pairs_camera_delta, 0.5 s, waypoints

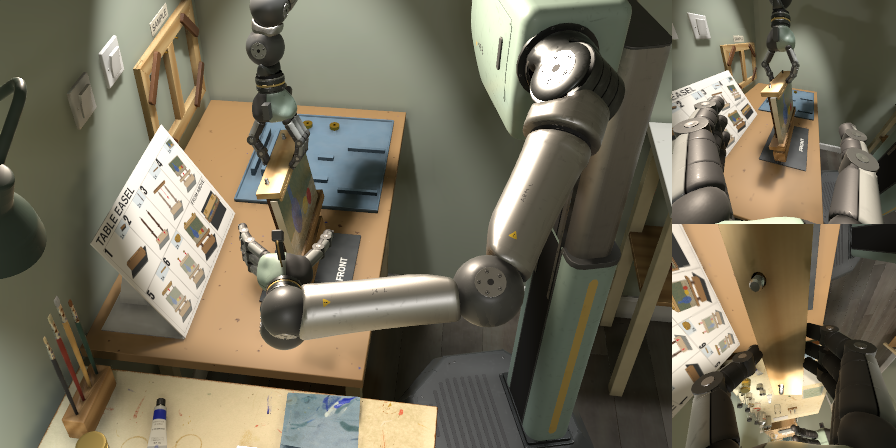R -115 -140 1580, 10 90 43, 97 -1 -23, 45, tips 0 -33 144, 23 30 147, 0 29 146, -23 29 147. L -89 26 1331, -5 -54 84, 100 -5 3, 126, tips 0 76 145, 23 -74 147, 0 -74 147, -23 -74 147. Base. Camera 1249, -3 -75 -66

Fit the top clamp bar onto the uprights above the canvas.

R: position x=+1 y=+0 z=+0 grip=+80 thumb thumb_x=+0 thumb_y=-40 thumb_z=+2 index index_x=+0 index_y=+72 index_z=-17 middle middle_x=+0 middle_y=+41 middle_z=+1 ring ring_x=+0 ring_y=+71 ring_z=-16 | L: position x=+0 y=+0 z=+0 rotation rx=-0.1 ry=+0.0 rz=+0.0 | base forward=+0 left=-1 turn_left=+0.0
